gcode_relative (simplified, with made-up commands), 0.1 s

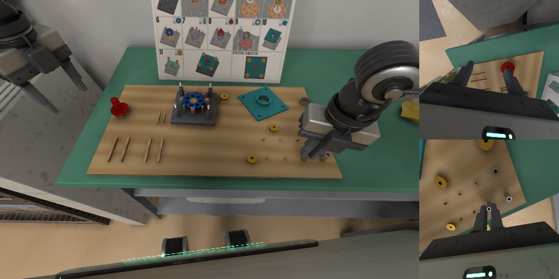R 283 -257 44, 0 0 -100, -42 -91 0, 10. L 438 276 127, 0 1 -100, 85 -53 0, 67. Base. Head -6 56. Camera 111 -8 391, 56 -6 -83, -11 -99 0

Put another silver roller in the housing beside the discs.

T1 G91 G1 X0.0 Y0.1 Z3.9 A0.0 B0.0 C0.0 S0.0
T2 G91 G1 X0.0 Y0.0 Z0.0 A0.0 B0.0 C0.0 S66.6
